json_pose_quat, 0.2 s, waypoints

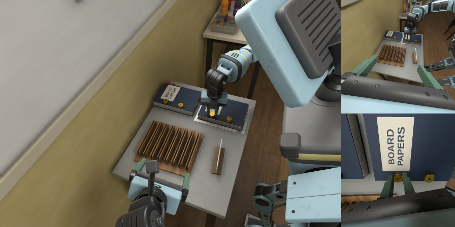R 411 -230 50, 0 1 -100, -98 -19 0, 24. L 437 249 333, 16 -83 -54, -98 -6 -20, 110. Base. Camera 282 510 900, 28 -60 -75, -93 -36 -6
{"right": {"position": [0.411, -0.230, 0.050], "rotation": [0.004, -0.771, 0.637, 0.002], "gripper": 0.024}, "left": {"position": [0.437, 0.249, 0.333], "rotation": [0.259, 0.607, -0.633, 0.405], "gripper": 0.110}, "base": [0.000, 0.000, 0.000]}

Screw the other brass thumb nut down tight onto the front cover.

{"right": {"position": [0.412, -0.229, 0.050], "rotation": [0.004, -0.769, 0.640, 0.002], "gripper": 0.039}}
